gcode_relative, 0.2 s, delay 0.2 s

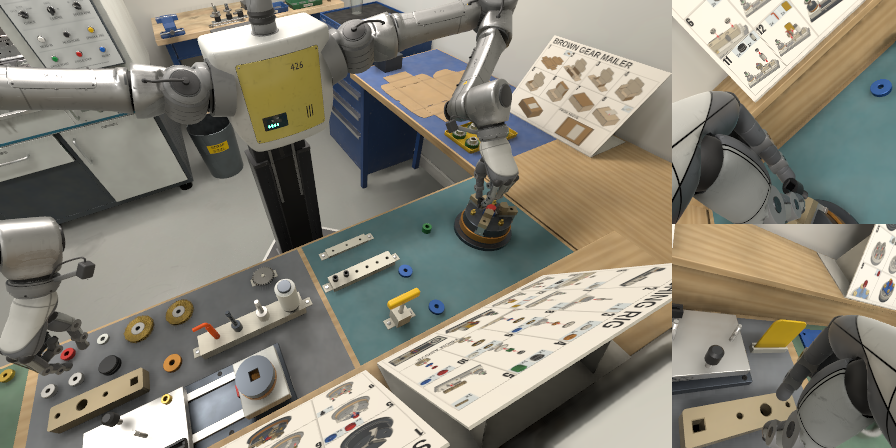R 474 -614 169, 0 1 -100, 71 -70 0, 10, tips 16 33 135, 17 71 136, 7 47 81, -11 43 71. L 569 321 174, -1 0 -100, -97 23 1, 4, tips 16 -35 134, 17 -62 136, 7 -49 68, -11 -46 60. Camera 897 -240 732, -60 27 -75, 47 88 -6

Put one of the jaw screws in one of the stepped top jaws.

T1 G91 G1 X0.0 Y-0.1 Z0.0 A0.0 B0.0 C0.0 S10.6
T2 G91 G1 X7.8 Y40.3 Z-10.4 A-0.4 B0.1 C2.0 S0.0
